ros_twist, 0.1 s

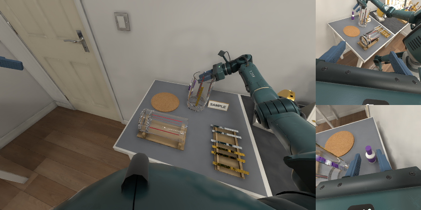R 649 -343 110, 39 73 -56, 88 -47 1, 40. L 357 283 343, 17 -89 -43, -98 -21 4, 110. Base. Head -8 45. Camera 110 -11 464, 70 -10 -71, -14 -99 0

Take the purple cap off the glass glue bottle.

right_twist: {linear: {x: 0.048, y: 0.080, z: -0.068}, angular: {x: 0.00, y: 0.00, z: 0.00}}
right_gripper: {position: 0.040}
left_twist: {linear: {x: 0.000, y: 0.000, z: 0.000}, angular: {x: 0.00, y: 0.00, z: 0.00}}
left_gripper: {position: 0.110}
cmd_vel: {linear: {x: 0.000, y: 0.000}, angular: {z: 0.00}}
head: {pan: 0.00, tilt: 0.00}
